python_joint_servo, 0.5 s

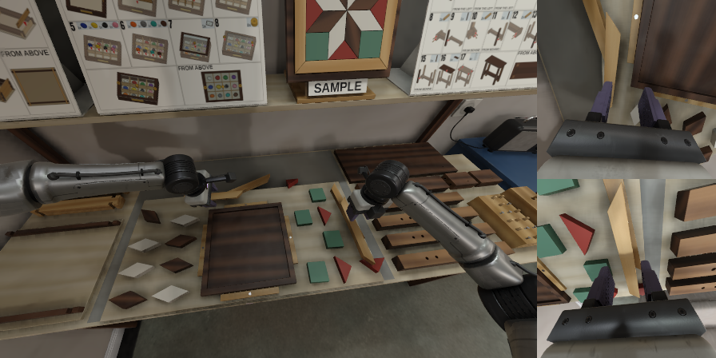R joints 62 44 -58 101 72 -104 37, 533 -255 106, 0 0 -100, 21 -98 0, 43. L joints 110 46 -123 109 84 -56 -19, 542 225 125, 27 -9 -96, -96 -13 -26, 42. Torso joints 353. Base. Head 5 51. Camera 236 7 617, 63 6 -78, 9 -100 0
right.servo_j([1.077, 0.767, -1.016, 1.756, 1.256, -1.818, 0.641])
right.gripper.move(0.043)
left.servo_j([1.911, 0.796, -2.149, 1.911, 1.472, -0.973, -0.327])
left.gripper.move(0.042)
torso.move(0.353)
base.move(0.000, 0.000, 0.000)
head.move(0.088, 0.889)

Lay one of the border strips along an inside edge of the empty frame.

right.servo_j([1.072, 0.770, -1.018, 1.756, 1.252, -1.809, 0.638])
left.servo_j([1.894, 0.800, -2.134, 1.908, 1.464, -0.978, -0.326])
